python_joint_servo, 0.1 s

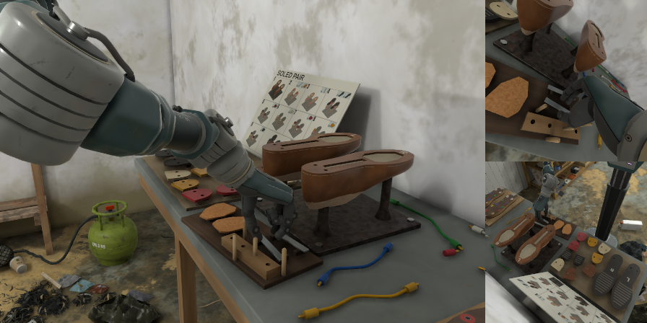R joints -5 77 -31 125 17 -50 72, 411 -301 870, 5 0 -100, 99 -11 5, 21, tips 15 28 125, 24 64 125, 6 64 125, -10 40 66, -21 39 60. Torso joints 765. Base. Camera 51 -860 1226, 46 83 -32, 87 -49 0
arm.servo_j([-0.081, 1.352, -0.544, 2.184, 0.294, -0.865, 1.248])
arm.gripper.move(0.021)
arm.move_thumb(0.015, 0.028, 0.125)
arm.move_index(0.024, 0.064, 0.125)
arm.move_middle(0.006, 0.064, 0.125)
arm.move_ring(-0.010, 0.040, 0.066)
arm.move_little(-0.021, 0.039, 0.060)
torso.move(0.765)
base.move(0.000, 0.000, 0.000)

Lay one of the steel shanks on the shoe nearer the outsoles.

arm.servo_j([-0.078, 1.326, -0.552, 2.163, 0.281, -0.861, 1.236])
arm.move_thumb(0.015, 0.029, 0.125)
arm.move_index(0.024, 0.065, 0.125)
arm.move_little(-0.022, 0.039, 0.059)
